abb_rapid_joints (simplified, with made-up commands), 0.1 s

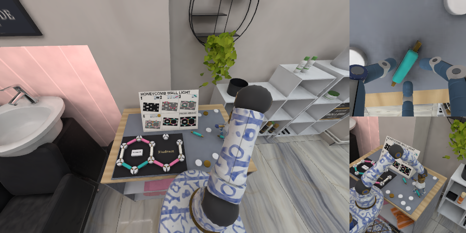R joints 25 40 -9 103 9 38 -4, 459 -251 36, 0 -1 -100, 82 -57 0, 42, tips 0 -29 147, 25 15 147, -25 15 146. Torso joints 504. Base. Head -4 47. Camera 19 145 748, 68 -5 -73, -7 -100 0
MoveAbsJ [25.1,40.0,-9.0,102.5,9.0,37.9,-4.4], v10, fine, tool0;
g_MoveTo 41.9;
Set_thumb [0.0,-28.8,147.0];
Set_index [25.2,14.8,146.8];
Set_middle [-24.8,14.7,146.5];
Set_torso [504.2];
Set_base [0.0,0.0,0.0];
Set_head [-4.1,47.2];

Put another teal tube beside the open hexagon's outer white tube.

MoveAbsJ [25.5,41.0,-8.5,102.5,8.9,36.9,-5.4], v80, fine, tool0;
g_MoveTo 42.1;
Set_index [25.4,14.8,146.8];
Set_middle [-24.9,14.8,146.5];
Set_base [0.0,0.1,0.0];
Set_head [-4.2,47.1];
